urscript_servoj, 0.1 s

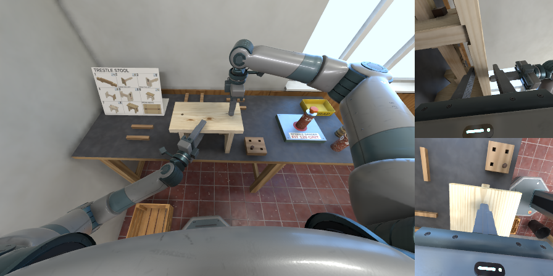R joints 86 33 -84 101 87 -94 -17, 606 -153 237, -1 -1 -100, -99 10 1, 0. L joints 18 29 -62 127 139 44 155, 547 -14 209, 86 -51 0, 0 0 100, 50. Torso joints 837. Base. Head -4 54. Camera 125 -5 703, 59 -4 -81, -7 -100 0
servoj([1.4927, 0.5838, -1.4740, 1.7579, 1.5190, -1.6441, -0.3001]) # right
rq_move(255) # right
servoj([0.3154, 0.5139, -1.0836, 2.2222, 2.4253, 0.7707, 2.7132]) # left
rq_move(156) # left
set_torso([0.837])
set_base([0.000, 0.000, 0.0000])
set_head([-0.0690, 0.9421])

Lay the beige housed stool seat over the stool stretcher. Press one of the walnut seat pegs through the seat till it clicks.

servoj([1.4819, 0.5837, -1.4808, 1.7523, 1.5118, -1.6360, -0.3053]) # right
servoj([0.3117, 0.5162, -1.0808, 2.2230, 2.4219, 0.7680, 2.7154]) # left
set_torso([0.836])
set_base([0.000, 0.000, 0.0002])
